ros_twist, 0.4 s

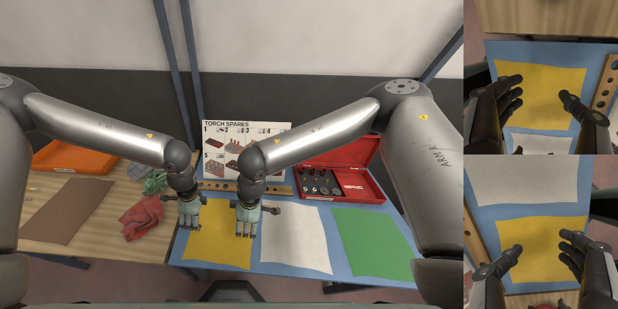R 360 -51 105, 0 -1 -100, -99 12 0, 60, tips 0 -40 145, 23 38 146, 0 37 147, -23 38 147. L 384 135 103, 0 1 -100, 99 -13 0, 60, tips 0 39 145, 23 -38 147, 0 -38 146, -23 -38 147. Base. Head 0 45. Camera 137 1 671, 70 0 -71, 0 -100 0

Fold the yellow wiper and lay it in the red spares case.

right_twist: {linear: {x: -0.003, y: 0.006, z: -0.059}, angular: {x: 0.00, y: 0.00, z: -0.01}}
right_gripper: {position: 0.060}
right_thumb: {thumb_x: 0.000, thumb_y: 0.000, thumb_z: 0.000}
right_index: {index_x: 0.000, index_y: 0.000, index_z: 0.000}
right_middle: {middle_x: 0.000, middle_y: 0.000, middle_z: 0.000}
right_ring: {ring_x: 0.000, ring_y: 0.000, ring_z: 0.000}
left_twist: {linear: {x: -0.002, y: -0.001, z: -0.047}, angular: {x: 0.00, y: 0.00, z: 0.00}}
left_gripper: {position: 0.060}
left_thumb: {thumb_x: 0.000, thumb_y: 0.000, thumb_z: 0.000}
left_index: {index_x: 0.000, index_y: 0.000, index_z: 0.000}
left_middle: {middle_x: 0.000, middle_y: 0.000, middle_z: 0.000}
left_ring: {ring_x: 0.000, ring_y: 0.000, ring_z: 0.000}
cmd_vel: {linear: {x: 0.000, y: 0.000}, angular: {z: 0.000}}
head: {pan: 0.00, tilt: 0.00}
